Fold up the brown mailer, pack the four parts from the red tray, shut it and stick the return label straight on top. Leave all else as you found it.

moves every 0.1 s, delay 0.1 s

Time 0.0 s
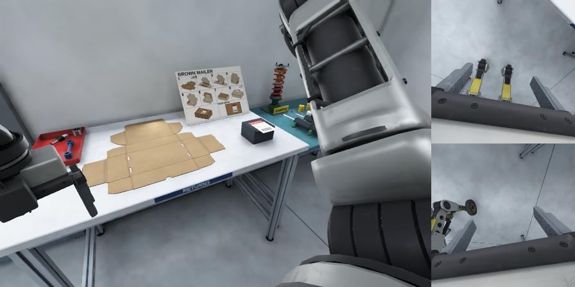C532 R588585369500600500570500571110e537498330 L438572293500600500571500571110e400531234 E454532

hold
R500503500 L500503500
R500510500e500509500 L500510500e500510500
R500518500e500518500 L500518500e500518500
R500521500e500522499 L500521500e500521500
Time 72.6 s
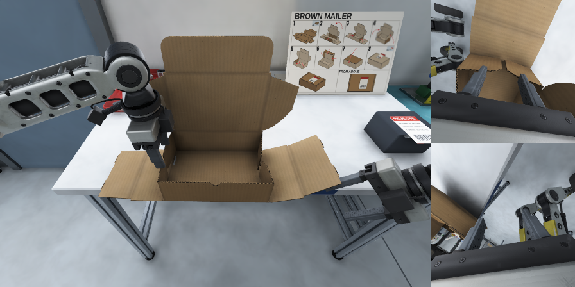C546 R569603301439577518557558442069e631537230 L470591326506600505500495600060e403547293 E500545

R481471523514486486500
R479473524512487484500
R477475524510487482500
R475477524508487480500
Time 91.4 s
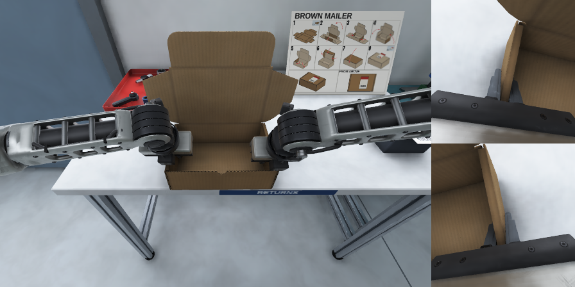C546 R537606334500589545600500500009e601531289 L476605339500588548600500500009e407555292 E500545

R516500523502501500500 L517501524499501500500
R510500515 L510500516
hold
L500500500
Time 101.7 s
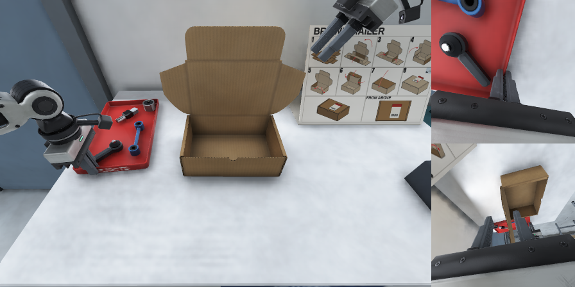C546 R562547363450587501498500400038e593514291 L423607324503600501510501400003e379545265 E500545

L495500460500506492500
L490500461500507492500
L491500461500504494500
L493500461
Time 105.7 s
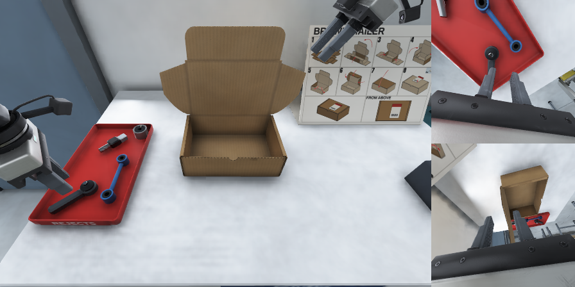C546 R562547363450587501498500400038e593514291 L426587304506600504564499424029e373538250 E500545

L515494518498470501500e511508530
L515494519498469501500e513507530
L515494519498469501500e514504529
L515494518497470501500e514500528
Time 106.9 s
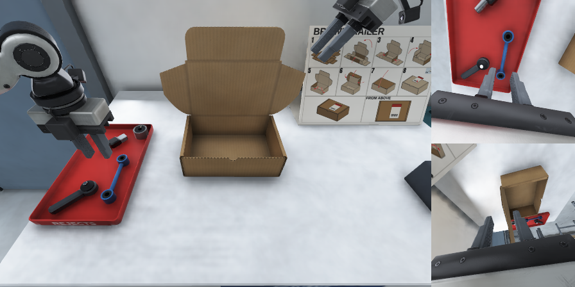C546 R562547363450587501498500400038e593513291 L438585320500600500600500497034e384542274 E500545

L500543503
L500535501
L500526500
L500514500
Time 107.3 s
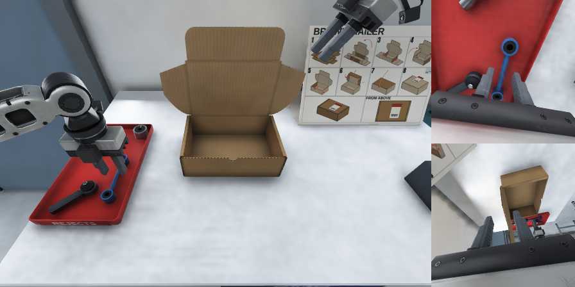C546 R562547363450587501498500400038e593513291 L439604322500600500600500501035e385549274 E500545

hold
L500500500500499500500
hold
hold
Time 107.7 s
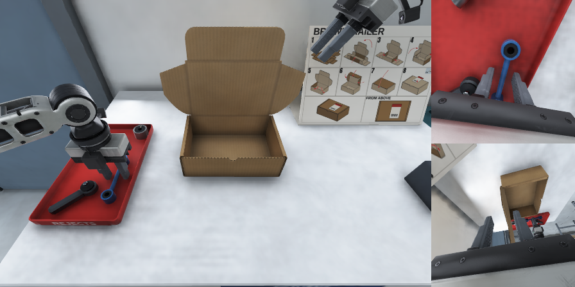C546 R562547363450587501498500400038e593513291 L438607322500600500600500501035e385550274 E500545

L500500500500500500465
hold
hold
hold
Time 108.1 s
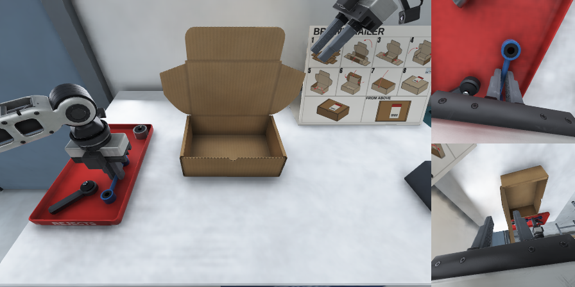C546 R562547363450587501498500400038e593513291 L439607322500600500600500502009e385550274 E500545

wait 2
L500477500
L502455500500501500500
L511445501500503500500
L521450501500505500500e511484519
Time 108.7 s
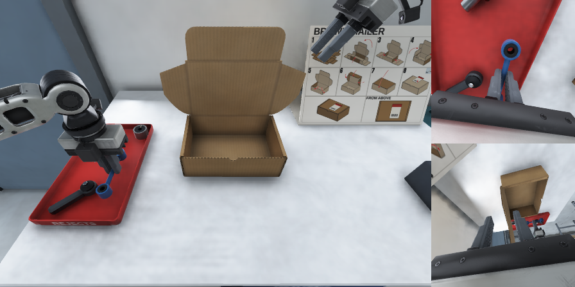C546 R562547363450587501498500400038e593513291 L439598322500600500600500501009e385547274 E500545

L531459507500507500500e520485528
L538469516500509500500e530488535
L539481529500509500500e537492537
L538490537500508499500
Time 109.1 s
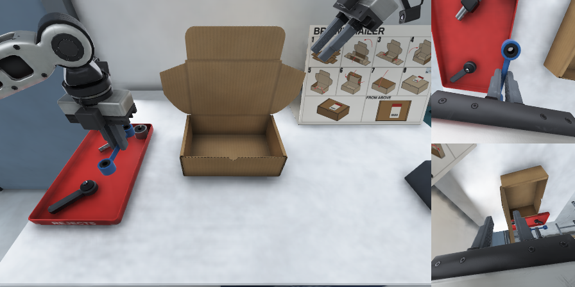C546 R562547363450587501498500400038e593513291 L451580325500600500600500491009e393541285 E500545

L541496535500507499500
L546498528501507500500
L551498517501507500500
L554498510501507500500
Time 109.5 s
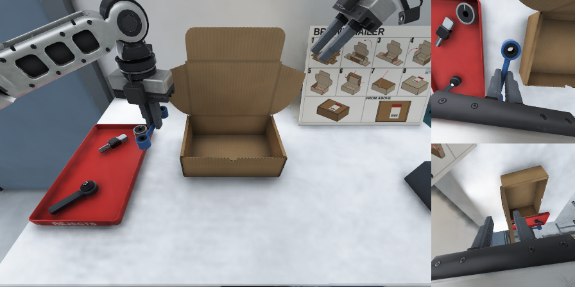C546 R562547363450587501498500400038e593513291 L469578338500600499598500480009e411540298 E500545

L556499506501507500500
L556501505501507500500e548494513
L554505505500507499500e547495509
L548512505500506499500
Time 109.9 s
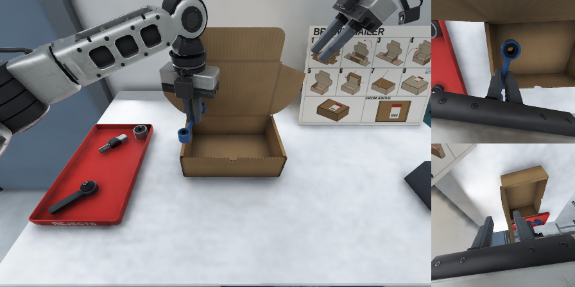C546 R562547363450587501498500400038e593513291 L492578341499600500595501470009e432538305 E500545

L532530505501504500500
L516546505501502500500
L504552505500501499500
L500549504
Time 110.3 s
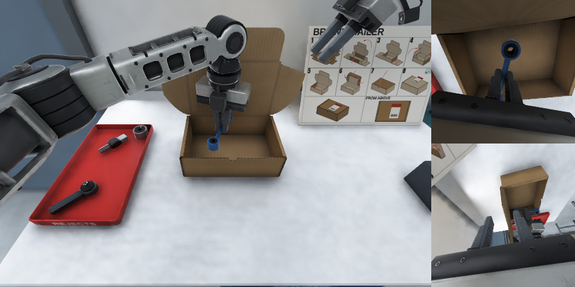C546 R562548363450587501498500400038e593513291 L507589343499600500593501464009e446542306 E500545

L500540502
L500529501
L500515500
hold
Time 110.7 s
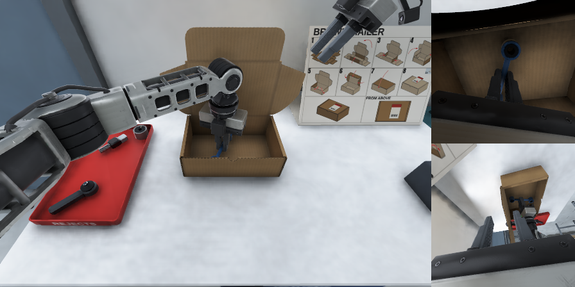C546 R562548363450587501498500400038e593513291 L507607344500600500593500463009e447551304 E500545

hold
L500500500500500500515
L499500500500500500512
hold
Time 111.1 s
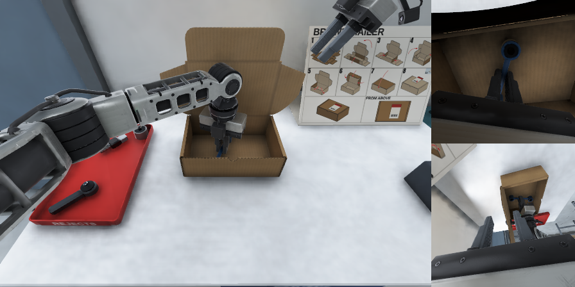C546 R562547363450587501498500400038e593513291 L507608344500600500593500463022e447552304 E500545

hold
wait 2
L500478499e497487503
L500456497e496477505
L500444497e498472505
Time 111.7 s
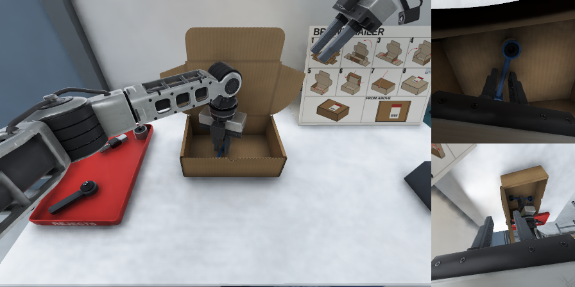C546 R562547363450587501498500400038e593513291 L507605344500600500593500463021e446550305 E500545

L498447496500501500500e496473503
L486454496500503500500
L472465495499504501500
L459480495499506500500
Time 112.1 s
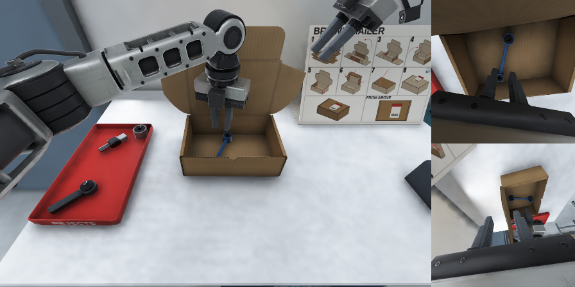C546 R562547363450587501498500400038e592513291 L505582342500600500592500461021e443538306 E500545

L451494495500507500500
L446501496500507500500
L446501495499507500500
L447501493499507500500
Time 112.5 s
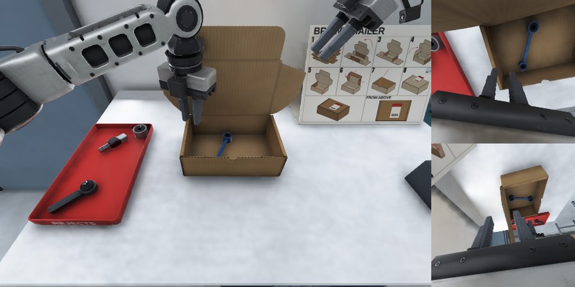C546 R562547363450587501498500400038e593513291 L485577341500600500588500453021e425538304 E500545

L449501489500507501500e456501479
L453502480500507501500e457499476
L458501470500506500500
L464502461499505500500
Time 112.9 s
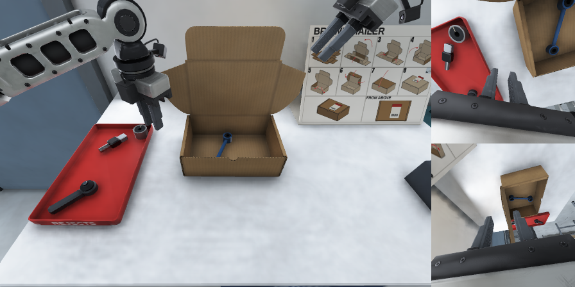C546 R562547363450587501498500400038e593513291 L463578336500600501583500444021e406539295 E500545

L468502458499505500500
L468502457499505501500
L466502460500505501500
L460504469499506500500
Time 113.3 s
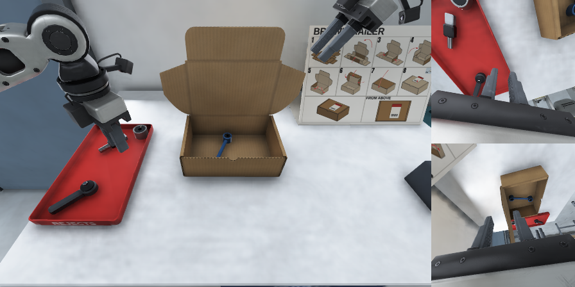C546 R562547363450587501498500400038e593513291 L448579319500600500578500438021e389540281 E500545

L454506480499507500500
L450508490499507500500
L452508497500507500500
L469505500500505500500
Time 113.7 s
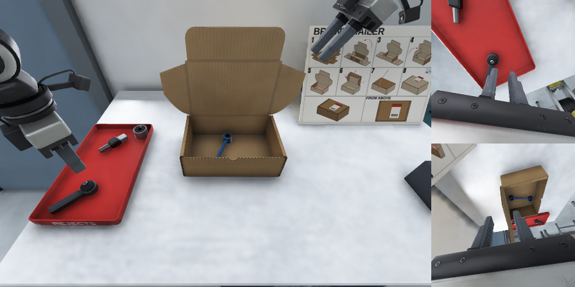C546 R562547363450587501498500400038e593513291 L429581309500600500572500430021e377539262 E500545

hold
hold
hold
L500500501
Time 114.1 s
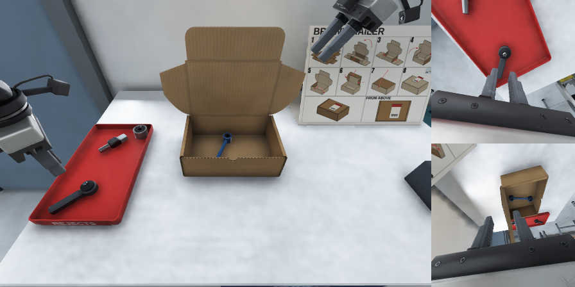C546 R562547363450587501498500400038e593513291 L421582309500600500569500427021e374538256 E500545

hold
L498511498500500500523
L495531494500499500500
L494545493
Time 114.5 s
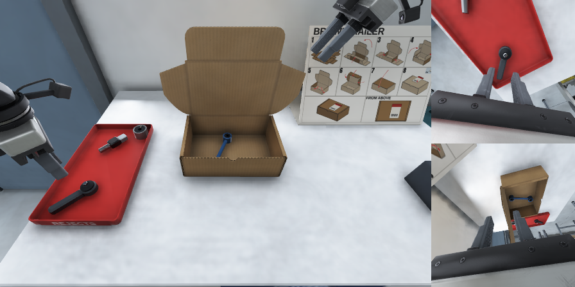C546 R562547363450587501498500400038e593513291 L421586309500600500569500427044e374539255 E500545

L496546496
L499539498
L500531500
L500520500
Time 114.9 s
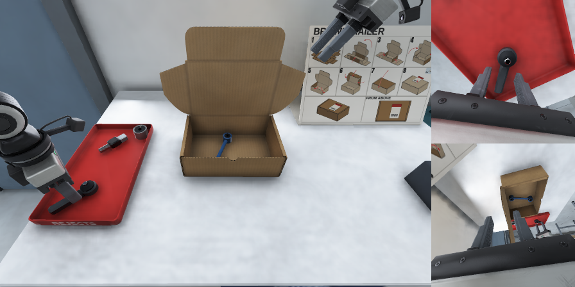C546 R562547363450587501498500400038e593513291 L419604307500600500569500428044e374542252 E500545

L500509500
hold
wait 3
L500499500
L500499501
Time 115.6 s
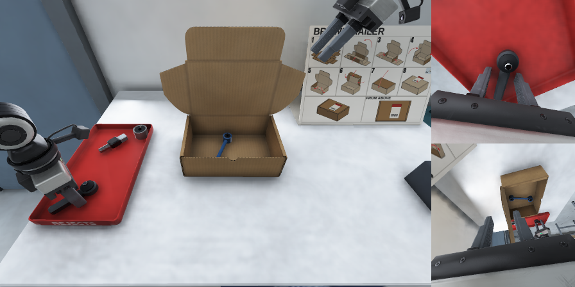C546 R562547363450587501498500400038e593513291 L419607308500600500569500428044e374543252 E500545

hold
hold
hold
L500500500500500500460
L500500500500500500460
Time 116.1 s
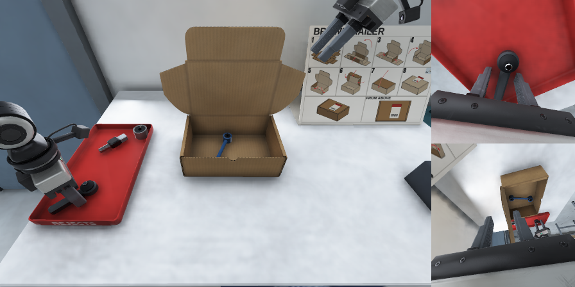C546 R562547363450587501498500400038e593513291 L419607308500600500569500428044e374543253 E500545

L500500500500500500476
hold
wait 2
L500478500
L502457500
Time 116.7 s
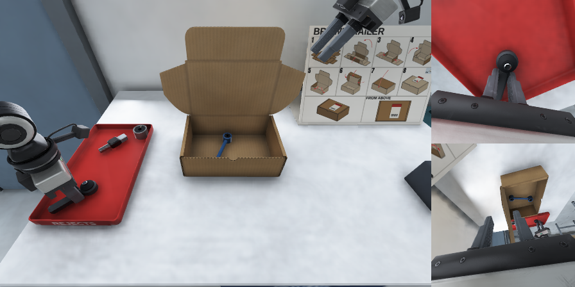C546 R562547363450587501498500400038e593513291 L419607308500600500569500428018e374543253 E500545

L512449500e502489509
L524454500500499500500
L536463501
L544472503500499500500
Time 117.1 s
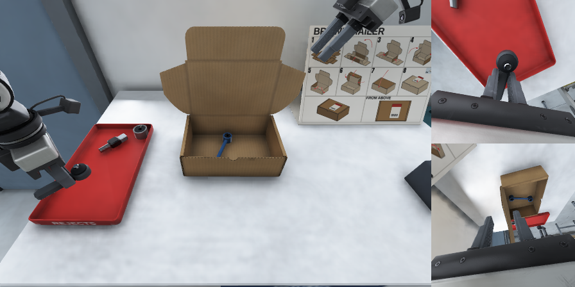C546 R562547363450587501498500400038e593513291 L424589308500600500570500428018e375539256 E500545

L546479512500499500500
L544484523500499500500
L538491533
L533495540500499500500e533497541
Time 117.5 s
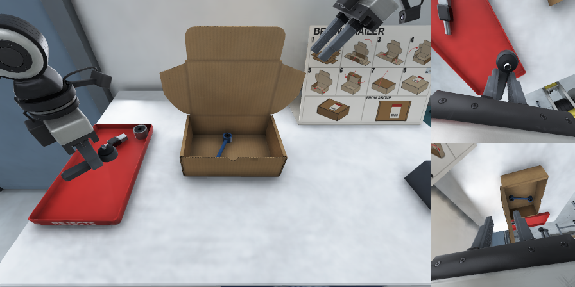C546 R562547363450587501498500400038e593513291 L443579312500600500571500429018e384540274 E500545

L530497544
L531498544501499499500
L535499540
L540498533501499500500
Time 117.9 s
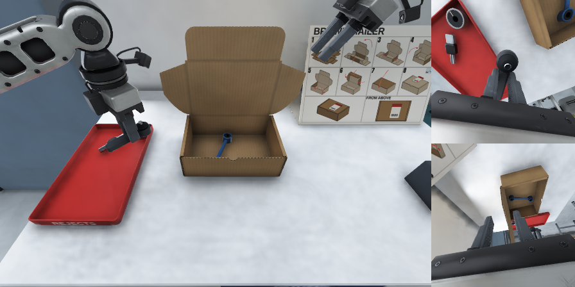C546 R562547363450587501498500400038e593513291 L457578330500600499572500430018e399540290 E500545

L546498522501499500500
L551498513
L553499507501499500500
L553499504e543494514
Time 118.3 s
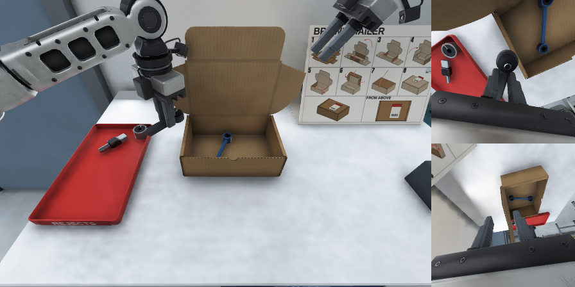C546 R562547363450587501498500400038e593513291 L476577339500600499573500431018e418539301 E500545

L553499503
L553498503500499499500
L553499503
L553500503501499500500
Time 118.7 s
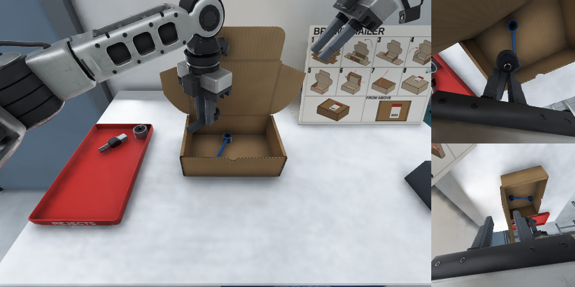C546 R562547363450587501498500400038e593513291 L499577341500600499574500432018e438537306 E500545

L550506504501499500500
L544516504
L528532505
L512545505e512519496
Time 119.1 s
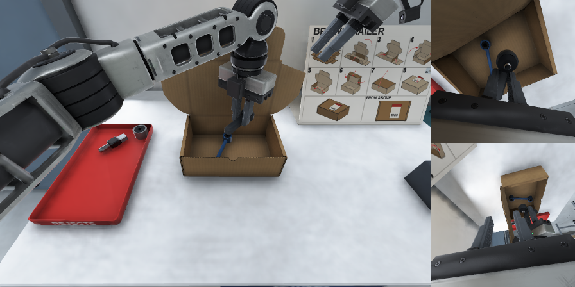C546 R562547363450587501498500400038e593513291 L520580342499600499575500433018e459536305 E500545

L502550505e503522497
L499546504e502522497
L500537502e502519496
L499527501e501513497
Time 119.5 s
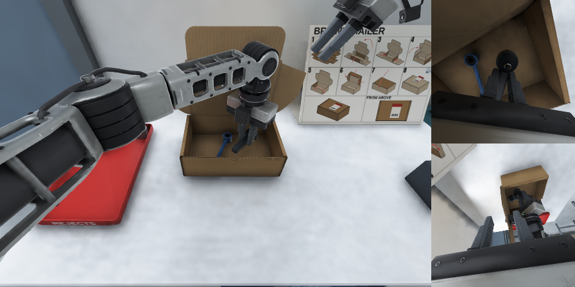C546 R562547363450587501498500400038e593513291 L523600343500600499574500433018e464545303 E500545

L500514500
hold
hold
hold
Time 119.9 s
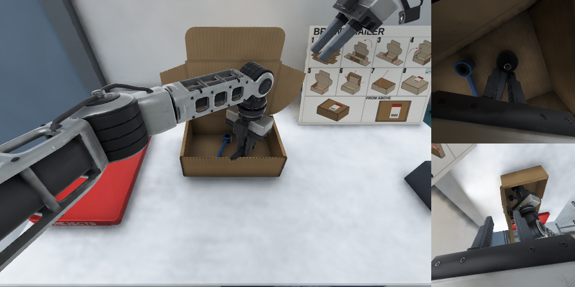C546 R562547363450587501498500400038e593513291 L523607344500600500574500433018e464549302 E500545

L500500500500499500515
L500500500500499500512
L499500500500500500500
hold
hold
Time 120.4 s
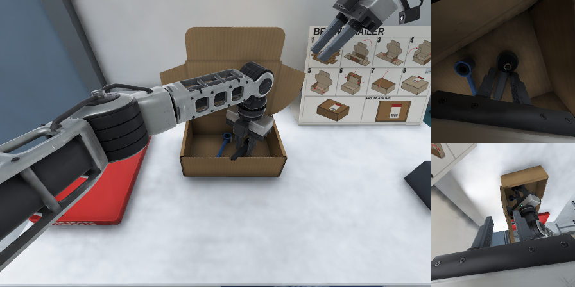C546 R562547363450587501498500400038e593513291 L523607344500600500575500434030e464549302 E500545

hold
hold
L500477498
L500453497
L500442497
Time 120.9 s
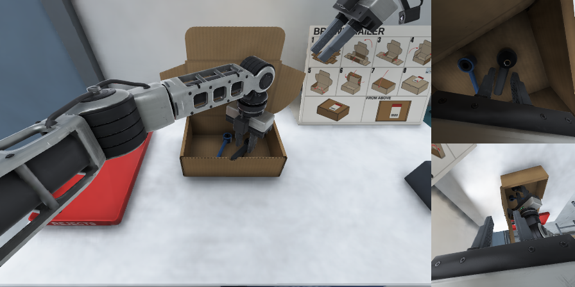C546 R562547362450587501498500400038e593513291 L523601343500600500575500434030e464548303 E500545

L497446496
L483455495e479477505
L466466496500501500500
L452483497
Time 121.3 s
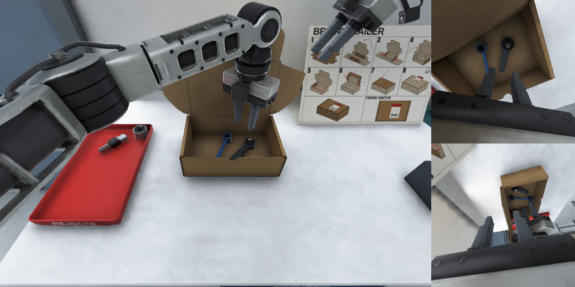C546 R562547363450587501498500400038e593513291 L518580342500600500575500433030e459537305 E500545

L446495497499502500500
L443501496
L443502496499502500500
L443502496e449504489
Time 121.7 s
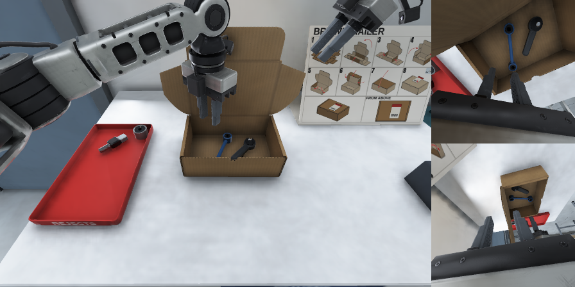C546 R562547363450587501498500400038e593513291 L496577341500600500573500432030e437537306 E500545

L443502497e451500486
L443501498500501501500
L444502500500502501500
L445501506499502500500
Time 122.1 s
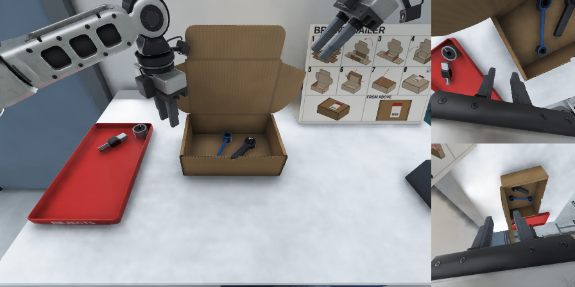C546 R562547363450587501498500400038e593513291 L472577340500600500572500430030e416538300 E500545

L446503513499502500500
L447505518500503500500
L447507518500503501500
L447509515500502501500
